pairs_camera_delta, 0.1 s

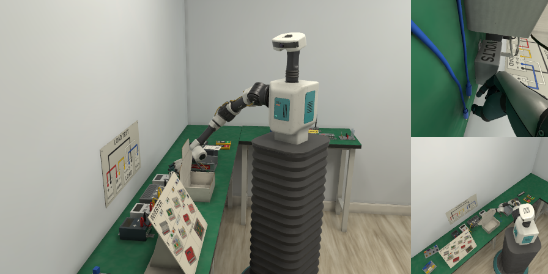R -216 229 2283, -79 46 40, -32 24 -92, 9, tips 15 30 125, 16 63 126, 7 44 74, -10 41 66, -21 40 59. Base. Camera 920, -1 -96 -30

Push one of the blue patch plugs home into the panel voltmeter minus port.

position x=+2 y=+10 z=-1 rotation rx=+0.0 ry=+0.1 rz=-0.1 grip=-1 thumb thumb_x=+0 thumb_y=+1 thumb_z=-1 index index_x=+0 index_y=+0 index_z=+0 middle middle_x=+0 middle_y=-1 middle_z=+0 ring ring_x=+0 ring_y=+0 ring_z=+0 little little_x=+0 little_y=+0 little_z=+0 | base forward=+0 left=+0 turn_left=+0.0
